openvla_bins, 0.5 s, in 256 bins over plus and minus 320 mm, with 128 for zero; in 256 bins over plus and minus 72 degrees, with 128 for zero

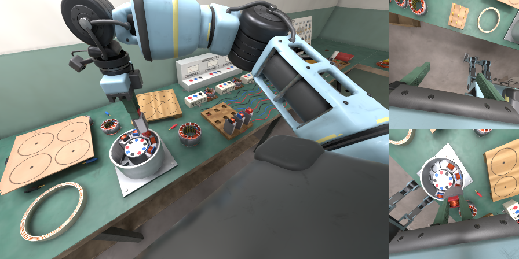R -176 -54 383, 0 67 74, -18 -73 66, 24. L -438 177 -120, 0 67 74, 81 -44 39, 110. Base. Head -36 48. Camera 462, 0 -67 -74

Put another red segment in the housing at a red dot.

98 141 118 128 134 135 0 128 128 128 128 128 128 255 128 128 128 128 128
